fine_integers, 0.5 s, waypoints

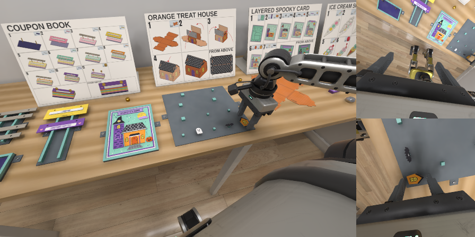R 300 -407 24, 0 0 -100, 97 -23 0, 54. L 362 178 454, 0 0 -100, 0 -100 0, 110. Base. Head -27 48. Camera 110 -36 407, 59 -30 -75, -46 -89 0
30043,-40730,2443,-24612,-19512,8,5365,36231,17804,45367,31411,16,5,11000,0,0,0,-4743,8412

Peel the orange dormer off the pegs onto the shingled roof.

29989,-40728,2353,-24660,-19516,39,697,36242,17796,45310,31408,22,-12,11000,-23,2,-3,-4738,8408
